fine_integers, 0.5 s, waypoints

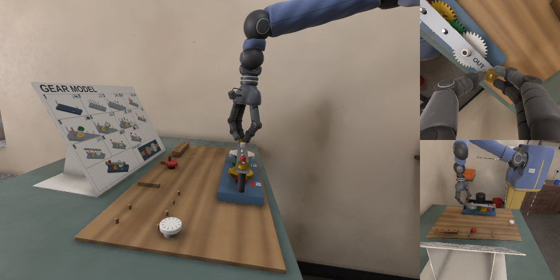R 444 -769 118, 1 0 -100, 59 -81 0, 16, tips 0 -22 176, 15 17 177, -15 17 178. Base. Camera 543 -32 272, 3 -97 -24, -100 -4 6
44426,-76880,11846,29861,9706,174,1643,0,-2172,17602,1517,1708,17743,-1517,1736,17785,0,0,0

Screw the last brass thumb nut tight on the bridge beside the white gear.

44469,-76897,11837,25207,18709,35,2413,0,-2557,17657,1517,2067,17778,-1517,2166,17815,4,-1,-3
